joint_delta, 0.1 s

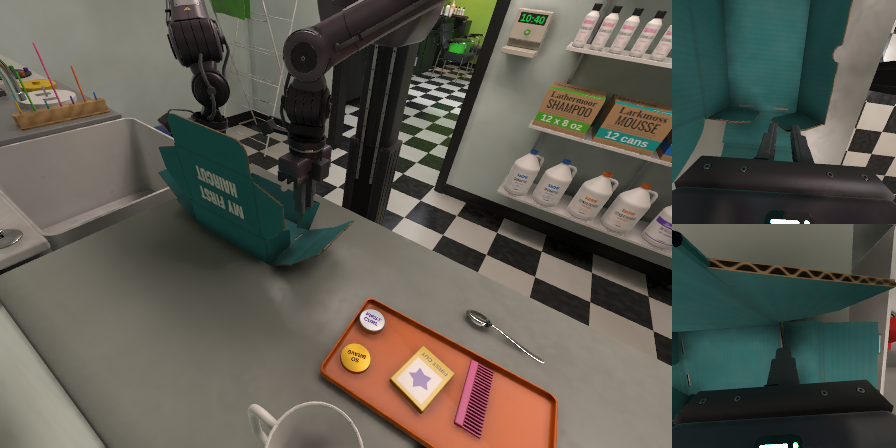R joints 76 27 -104 82 -61 -19 142, 535 -112 78, 21 0 -98, 1 -100 0, 0. L joints 92 21 -123 90 -57 2 68, 469 104 91, 0 0 -100, -100 0 0, 19. Torso joints 931. Base. Camera 914 422 475, -69 -37 -62, -53 84 9

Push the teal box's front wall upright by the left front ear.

R495494497484505505493501 L484482496453508512479501 T499 B500500500
